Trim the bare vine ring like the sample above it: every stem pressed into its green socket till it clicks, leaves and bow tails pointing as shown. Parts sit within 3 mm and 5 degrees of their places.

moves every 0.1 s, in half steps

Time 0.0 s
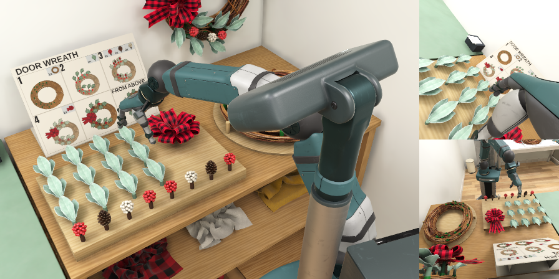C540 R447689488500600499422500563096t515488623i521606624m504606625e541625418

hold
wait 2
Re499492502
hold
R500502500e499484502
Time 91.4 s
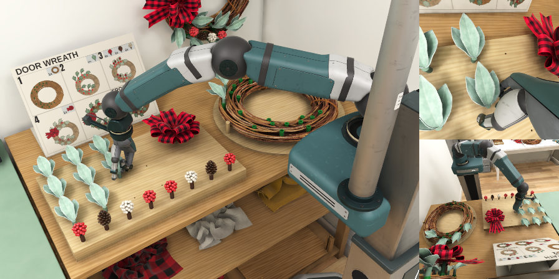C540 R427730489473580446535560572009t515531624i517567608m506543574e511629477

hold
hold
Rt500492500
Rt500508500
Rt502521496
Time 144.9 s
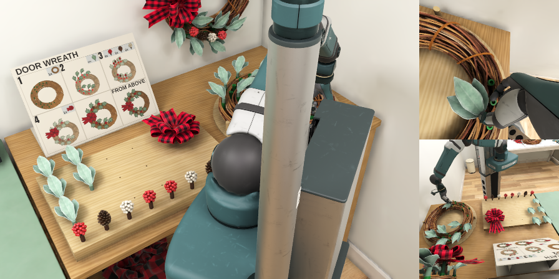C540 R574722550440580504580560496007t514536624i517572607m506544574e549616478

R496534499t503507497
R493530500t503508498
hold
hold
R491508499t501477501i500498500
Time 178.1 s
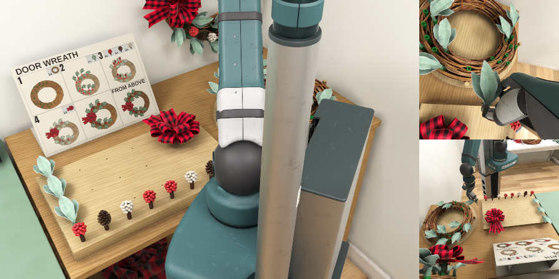C540 R508697536440580504580560494000t518549620i517570608m506543574e513581463

R618502541500536500500
R617502540500536500500
R607504536500532500500
R595510532500528500500
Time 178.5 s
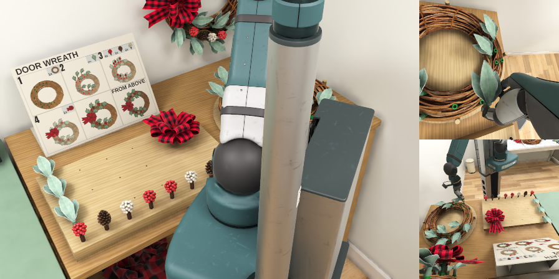C540 R533697545443580518576560474000t518549620i517570608m506543574e524586467

R574534524501524498500
R550556516503516500500
R525558510501508498500
R508548503
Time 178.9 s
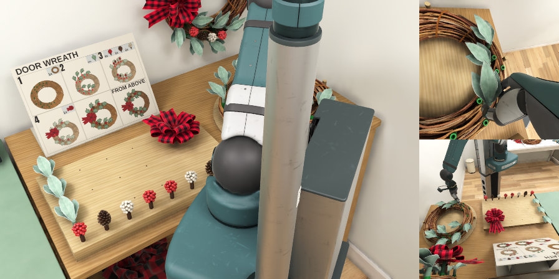C540 R543708549445580524573560467000t518549620i517570608m506543574e531595473

R500526500
hold
hold
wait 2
R500500500500500500500
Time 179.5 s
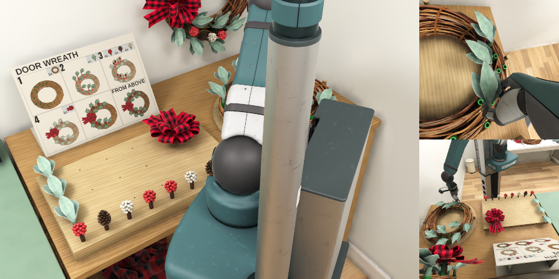C540 R543710549445580525573560467000t518549620i517570608m506543574e531596474

R498506499500498500500
R498516499500492500500
R498522499500490500500
R500524500
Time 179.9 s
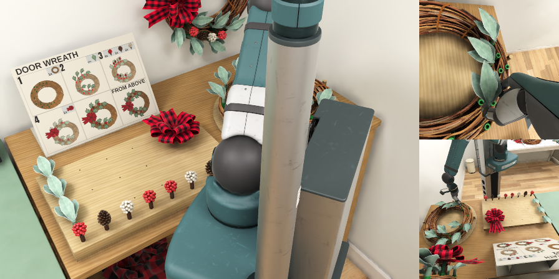C540 R542713548444580523574560470000t518549620i517570608m506543574e531598475

R498522499500498500500
R497520500
R494520501
R492520501
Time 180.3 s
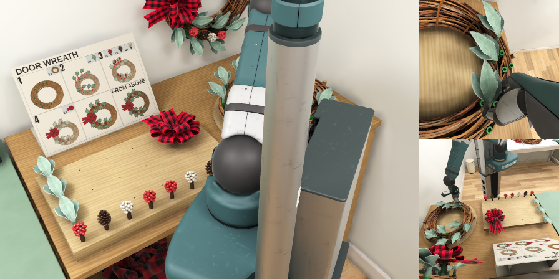C540 R542718548444580521574560471000t518549620i517570608m506543574e531601477

R490520500
R490520500
R493516503
hold
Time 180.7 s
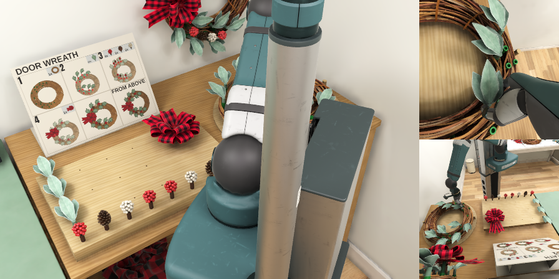C540 R540722549444580522574560471000t518548620i517570608m506543574e531603479

R497502500t500508497
Rt502512494
Rt502513493
Rt503496502i500499500
Rt501490504i500499500
Rt500483505
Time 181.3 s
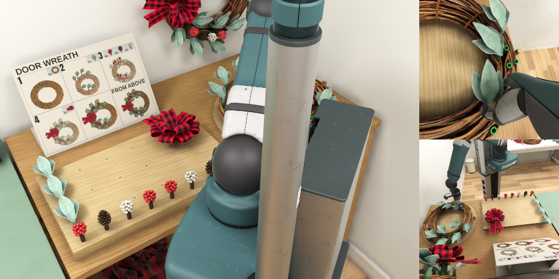C540 R540722549444580522574560471000t520546621i517570608m506543574e531603479

Rt504485504
Rt503496501
Rt503504499
hold
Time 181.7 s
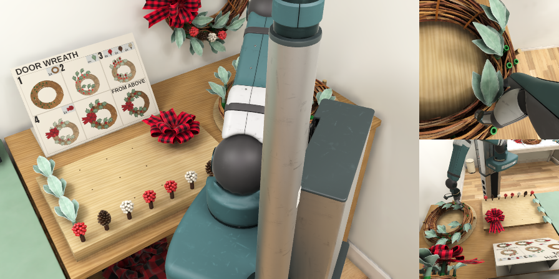C540 R540722549444580522574560471006t522535624i517570608m506543574e531603479

Rt500504499
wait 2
R501500498t500501500
R504500495
R500496490
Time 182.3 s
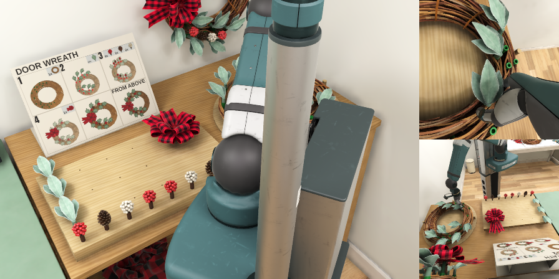C540 R540722548444580522574560471002t522540623i517570608m506543574e531603478

R498490486t497501500
R501488486t495501500
R507488487501504498500t495501500
R510490493500530500500t496501500
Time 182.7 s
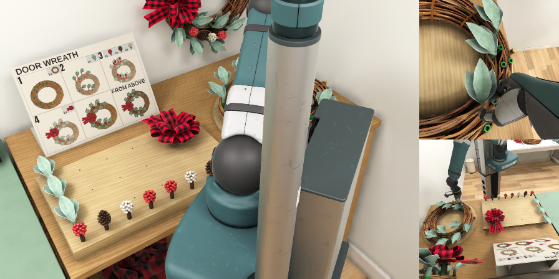C540 R541720545444580523574560470001t518541623i517570608m506543574e531600476

R511492498500558500500
R510496500500570500500
R508498503500566500500
R503500502500540500500
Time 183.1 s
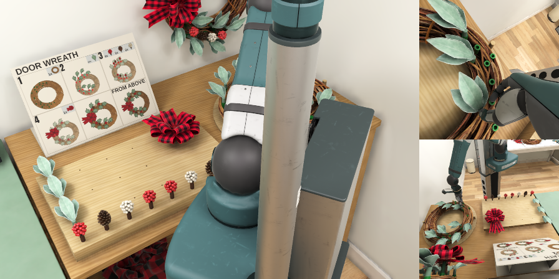C540 R544719546461580546553560440000t516541623i517570608m506543574e531598475

hold
hold
hold
hold
R498500499
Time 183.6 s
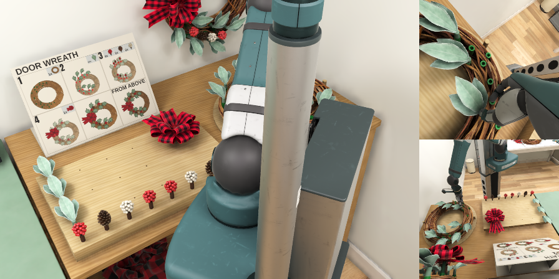C540 R544719546463580548549560437000t516541623i517570608m506543574e530598475

hold
hold
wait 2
R502504501
R502510501
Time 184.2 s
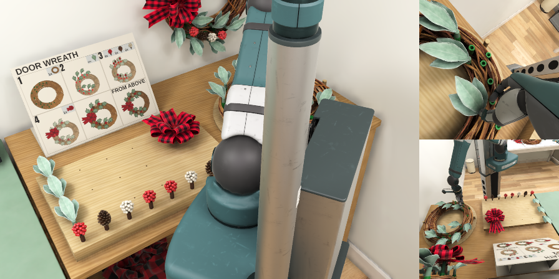C540 R544720546463580548549560437000t516541623i517570608m506543574e530598476

R502514501
R500518500t500502499
R500522500t501505497
R499528502t502505497
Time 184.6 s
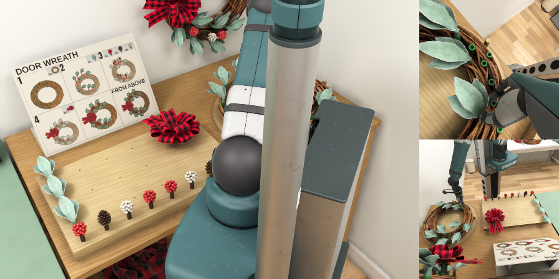C540 R544721546463579549549561438004t514538623i517570608m506543574e531600476

R496532502497502500500
R496530502
hold
hold
Rt503510498
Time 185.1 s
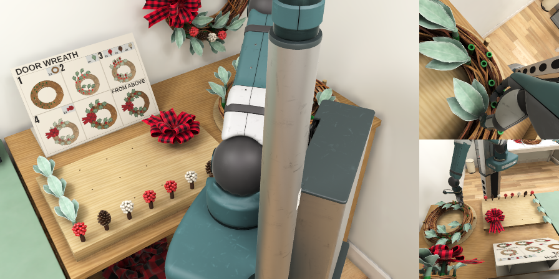C540 R545722546464579549549561437007t513534623i517569607m506543574e531600477

R495522504t503495502
R494506505t502477501i500497499m500500499
R492488504t502477501m500500498
R492474504i500497499m500500497
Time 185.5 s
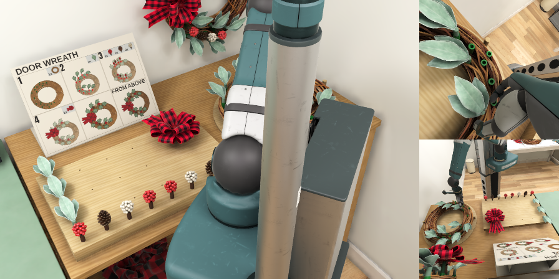C540 R544721547464580548549560437025t515516624i517567607m506543573e531600476

R495464494t500494498i500497499
R497462490t500501498i500497499m500500498
R498462496t500497494i500501501m500500503
R498460499t501504487m500500503
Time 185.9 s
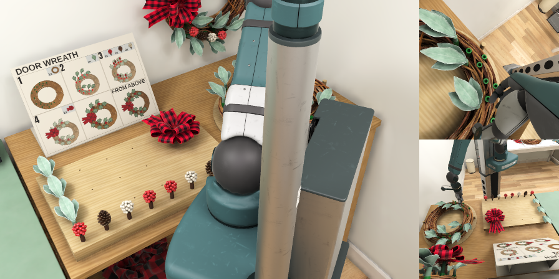C540 R543712545464580548548560437027t516512620i518566607m506543573e529594473

R498458496t501506485
R496460495500498500500t501508489
R492466494500496500500t501507494
R481478486500490500500
